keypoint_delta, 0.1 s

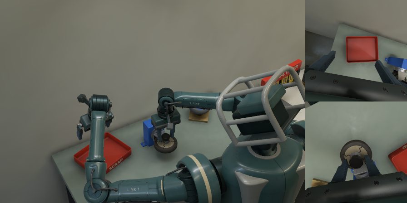R 37 1316 1340, 0 100 0, -92 0 -38, 45. L -243 1196 1256, -21 92 33, 83 -1 55, 110. Base. Camera 1428, -1 64 77, 100 1 0

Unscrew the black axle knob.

R500500500505500470495500530 L500500500 B500500500
